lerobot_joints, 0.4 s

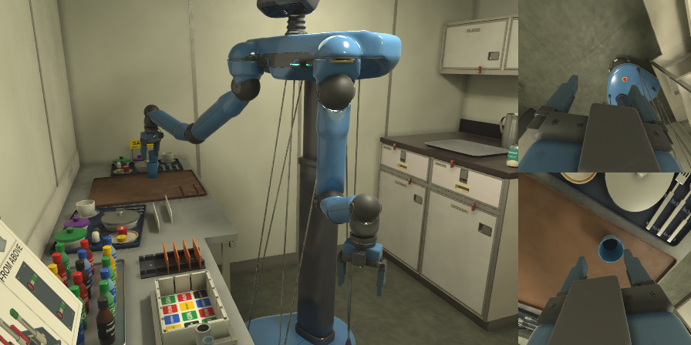R joints 81 48 61 1 -100 -5, 190 -853 1005, 5 -17 -98, -97 -25 0, 68. L joints 55 -8 121 0 -113 -35, 246 453 866, 0 0 -100, 34 -94 0, 94. Torso joints 700. Base. Camera 1083 988 1445, -64 -72 -26, -75 67 -1
{"right_j1.pos": 80.6, "right_j2.pos": 48.4, "right_j3.pos": 61.5, "right_j4.pos": 1.1, "right_j5.pos": -99.8, "right_j6.pos": -4.8, "right_grip.pos": 72, "left_j1.pos": 55.0, "left_j2.pos": -8.5, "left_j3.pos": 121.3, "left_j4.pos": 0.0, "left_j5.pos": -112.9, "left_j6.pos": -35.0, "left_grip.pos": 100, "t1.pos": 700.0, "forward.pos": 0.0, "left.pos": 0.0, "turn_left.pos": 0.0}

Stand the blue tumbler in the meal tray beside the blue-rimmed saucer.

{"right_j1.pos": 81.6, "right_j2.pos": 50.5, "right_j3.pos": 57.6, "right_j4.pos": 1.0, "right_j5.pos": -98.1, "right_j6.pos": -4.4, "right_grip.pos": 72, "left_j1.pos": 55.0, "left_j2.pos": -8.5, "left_j3.pos": 121.3, "left_j4.pos": 0.0, "left_j5.pos": -112.9, "left_j6.pos": -35.0, "left_grip.pos": 100, "t1.pos": 700.0, "forward.pos": 0.0, "left.pos": 0.1, "turn_left.pos": 0.0}
